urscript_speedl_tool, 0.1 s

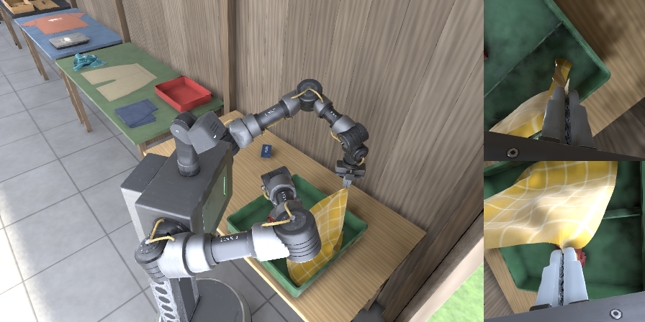R 194 942 747, 30 92 25, -70 39 -59, 2. L 455 950 935, 9 99 7, 96 -7 -25, 2. Base. Camera 1252, 1 66 75, 100 -1 0

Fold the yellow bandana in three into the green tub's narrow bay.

speedl(in_tool([-0.104, 0.051, 0.122, -0.11, 0.04, -0.01]), a=5) # right
rq_move(255) # right
speedl(in_tool([0.048, -0.083, 0.133, 0.02, -0.07, 0.00]), a=5) # left
rq_move(253) # left
set_base([0.000, 0.000, 0.00])
